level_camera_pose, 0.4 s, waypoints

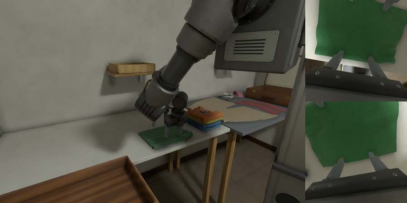R 45 421 909, 1 100 -3, -88 0 -48, 75. L 114 423 780, -10 98 19, 88 0 47, 75. Base. Camera 1234, 0 29 96, 100 0 0
R511605477501600497412500452075 L529606445490598519588500547075 B500500500

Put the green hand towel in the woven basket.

R511613478 L529613446490598519588500547075
